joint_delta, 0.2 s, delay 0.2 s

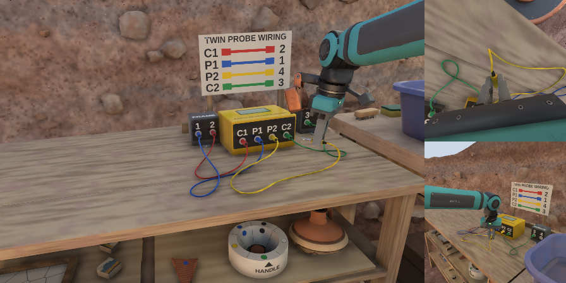R joints -12 -20 122 7 73 -48, 451 110 88, 8 13 -99, -85 52 1, 12. Camera -267 306 355, 93 11 -35, 10 -99 -5

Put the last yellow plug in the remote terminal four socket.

R622564450487479555488
